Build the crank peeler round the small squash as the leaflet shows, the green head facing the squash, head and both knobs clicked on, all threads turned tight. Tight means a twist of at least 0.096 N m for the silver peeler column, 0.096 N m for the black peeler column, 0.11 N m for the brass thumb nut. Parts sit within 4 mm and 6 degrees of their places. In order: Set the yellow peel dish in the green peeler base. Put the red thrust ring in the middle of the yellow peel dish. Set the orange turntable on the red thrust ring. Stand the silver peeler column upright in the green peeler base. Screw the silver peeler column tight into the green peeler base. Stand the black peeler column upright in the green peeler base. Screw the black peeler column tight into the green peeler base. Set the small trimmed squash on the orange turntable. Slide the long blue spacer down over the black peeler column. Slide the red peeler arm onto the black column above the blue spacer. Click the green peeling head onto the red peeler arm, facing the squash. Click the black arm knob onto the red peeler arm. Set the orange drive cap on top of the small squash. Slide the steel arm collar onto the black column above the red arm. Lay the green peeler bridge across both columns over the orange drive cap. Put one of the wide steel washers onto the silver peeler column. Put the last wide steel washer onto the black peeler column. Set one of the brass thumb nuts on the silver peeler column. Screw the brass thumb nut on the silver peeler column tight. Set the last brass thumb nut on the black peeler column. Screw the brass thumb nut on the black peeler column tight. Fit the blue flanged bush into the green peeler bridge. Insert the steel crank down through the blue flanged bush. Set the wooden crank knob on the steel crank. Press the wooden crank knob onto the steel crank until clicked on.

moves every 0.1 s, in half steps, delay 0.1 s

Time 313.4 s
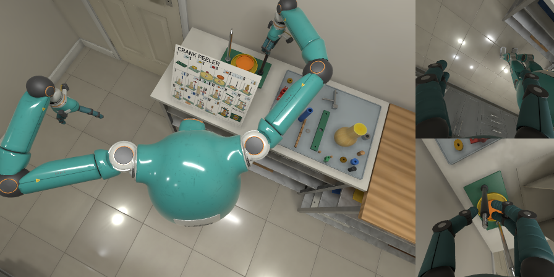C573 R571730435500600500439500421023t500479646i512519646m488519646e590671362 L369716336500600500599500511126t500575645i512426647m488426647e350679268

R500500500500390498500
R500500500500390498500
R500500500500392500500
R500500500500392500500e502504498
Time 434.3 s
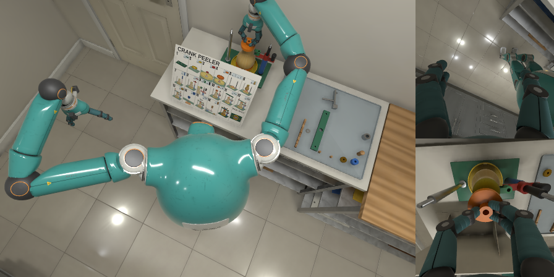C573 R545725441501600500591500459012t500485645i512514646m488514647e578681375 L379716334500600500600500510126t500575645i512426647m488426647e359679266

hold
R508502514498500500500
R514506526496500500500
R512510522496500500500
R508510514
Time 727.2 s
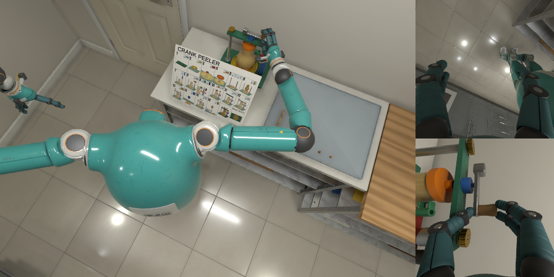C573 R560715437473508596497400508036t500474645i512526646m488527646e578691309 L327716347500600500599500510126t500575645i512426647m488426647e307678279

Rt500512497i500490497m500489497
Rt500511497m500490497
Ri500491498m500491498
Rt500510498
Ri500491498
Rt500508498i500492498m500492498
Rt500503499i500497499m500497499
Rt500499500i500501500m500501500
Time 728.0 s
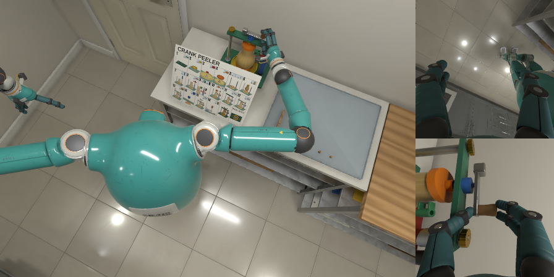C573 R560715437473508596497400508037t500473645i512527646m488527647e578692309 L327716347500600500599500510126t500575645i512426647m488426647e307678279

Rt500498500i500502500m500502500
Rt500496500i500503500m500503500
Rt500496500i500503500m500503500
Rt500496500
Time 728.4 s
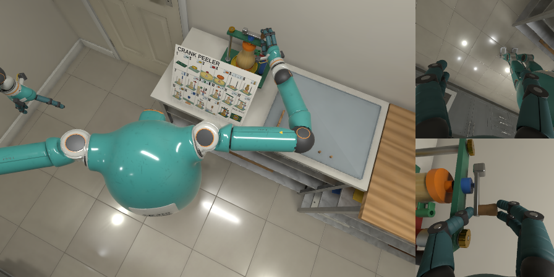C573 R560715437473508596497400508041t500472645i512530647m488530647e578692309 L327716347500600500599500510126t500575645i512426647m488426647e307678279

Rt500495500i500501500m500501500
Rt500494500
hold
Rt500494501
Rt500494501
R504504500t500494501
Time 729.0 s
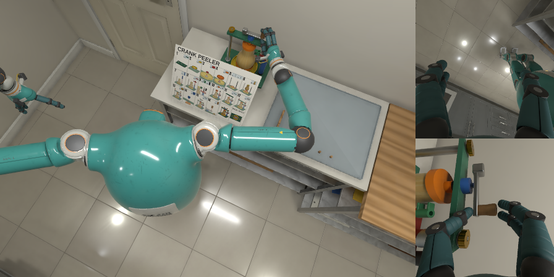C573 R559714437473508596497400508044t500471645i512531647m488531647e578692309 L327716347500600500599500510126t500575645i512426647m488426647e307678279

R506504488t500494501
R510504474t500494501
R514502466t500494501
R512500466t500496500
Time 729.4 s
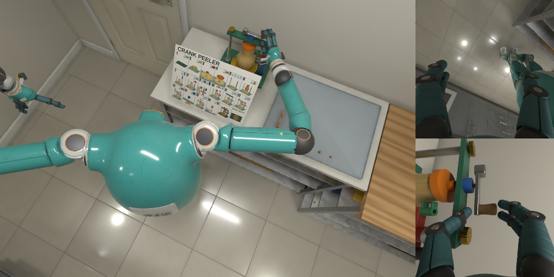C573 R560715435473509596497400508047t500467645i512531647m488531647e577691306 L327716347500600499599500510126t500575645i512426647m488426647e307678279

R508500474502500500500t500498500
R506500484t500501500
R502500490t500503500
Rt500503500
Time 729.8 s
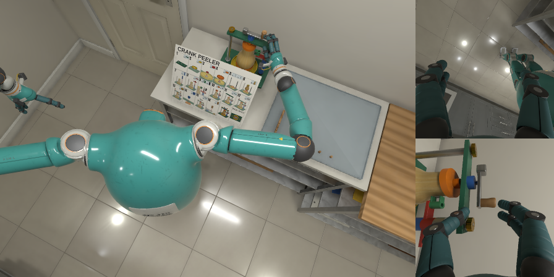C573 R562715429473508596497400507050t500464646i512531647m488531647e576691301 L327716347500600500599500510126t500575645i512426647m488426647e307678279

R500498498
hold
hold
hold
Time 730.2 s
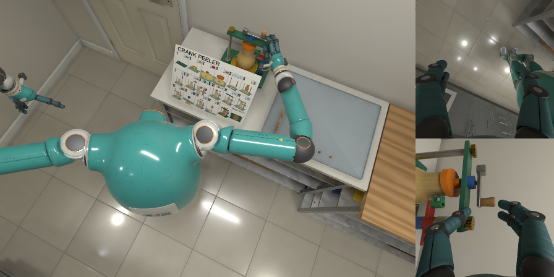C573 R562715428473508596497400507048t500467646i512531647m488531647e576691300 L327716347500600500599500510126t500575645i512426647m488426647e307678279

hold
hold
R498502502
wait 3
R494492482t500494500i500507500m500507500
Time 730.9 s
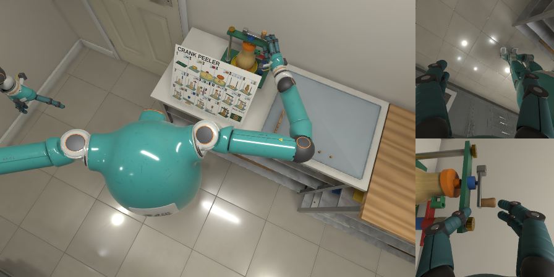C573 R562715428473508596497400507048t500467646i512531647m488531647e576691300 L327716347500600500599500510126t500575645i512426647m488426647e307678279

R486484464t500486500i500515500m500515500
R480478452t500480500i500521500m500521500
R476476448m500516500
R478478452
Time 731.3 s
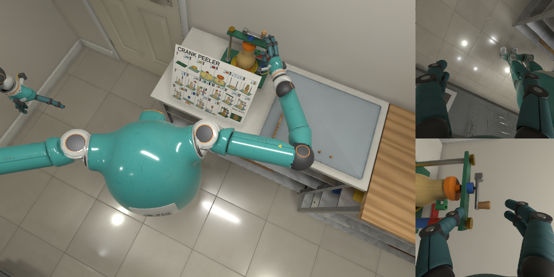C573 R559711420473508596497400507079t500452646i512547647m488547647e575690293 L327716347500600500599500510126t500575645i512426647m488426647e307678279

R482482462
R488488474
R494492484
hold
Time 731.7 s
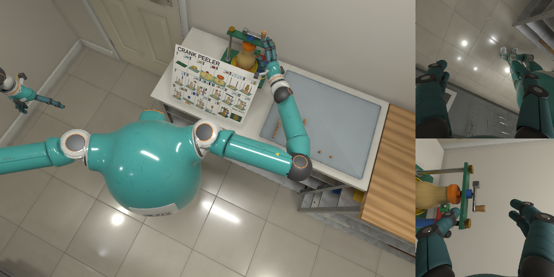C573 R555708413473508596497400507090t500446646i512553647m488553647e571688284 L327716347500600500599500510126t500575645i512426647m488426647e307678279

R498500498
hold
R500500500
hold
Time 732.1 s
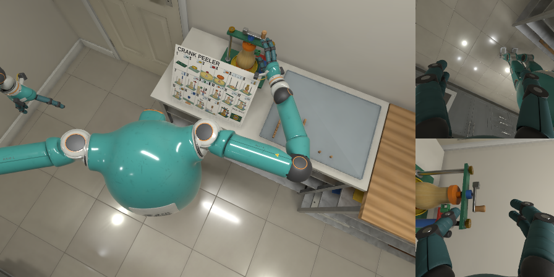C573 R555708412473508596497400507090t500446646i512553647m488553647e570687283 L327716347500600500599500510126t500575645i512426647m488426647e307678279

hold
hold
hold
hold
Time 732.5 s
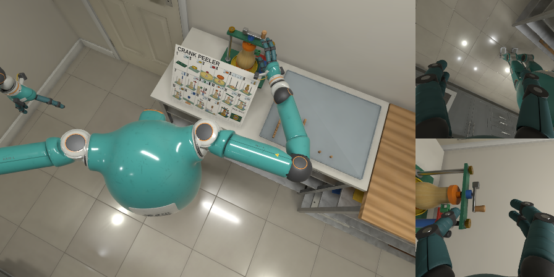C573 R555707412473508596497400507090t500446646i512553647m488553647e570687283 L327716347500600500599500510126t500575645i512426647m488426647e307678279

hold
hold
hold
hold
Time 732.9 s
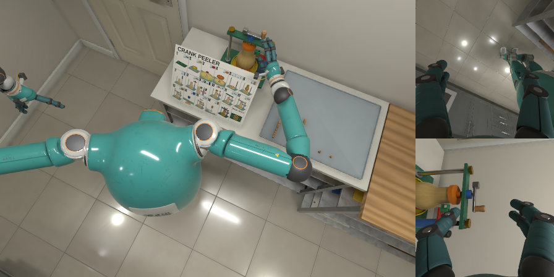C573 R555707412473508596497400507090t500446646i512553647m488553647e570687283 L327716347500600500599500510126t500575645i512426647m488426647e307678279

done
